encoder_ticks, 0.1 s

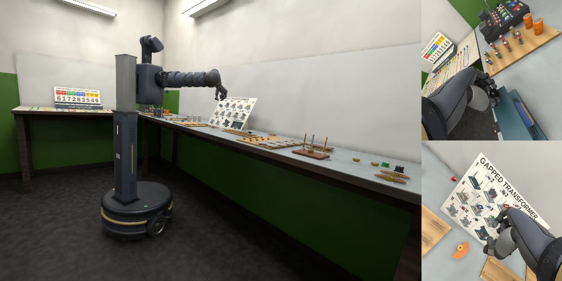R joints 93 89 -77 124 74 -76 44, 456 -395 1038, 0 0 -100, 99 -14 0, 14, tips 18 26 106, 17 67 108, 7 43 74, -10 40 66, -22 39 59. L joints 93 66 -99 98 55 -97 110, 531 471 931, 0 1 -100, -21 -98 -1, 21, tips 16 -28 124, 24 -63 125, 6 -64 125, -10 -40 66, -21 -39 59. Torso joints 653. Base. Camera -883 -1252 1025, 81 55 -19, 57 -81 8
3101,3063,1177,3457,2887,1185,2544,14,18,26,106,17,67,108,7,43,74,-10,40,66,-22,39,59,3108,2797,923,3165,2678,941,3297,21,16,-28,124,24,-63,125,6,-64,125,-10,-40,66,-21,-39,59,653,0,0,2048

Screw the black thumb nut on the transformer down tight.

3102,3063,1177,3457,2887,1184,2545,14,18,26,106,18,66,108,7,43,75,-10,40,66,-21,39,59,3103,2900,931,3248,2636,1137,3023,3,16,-42,120,23,-58,123,7,-59,123,-10,-40,63,-20,-39,57,653,0,0,2048
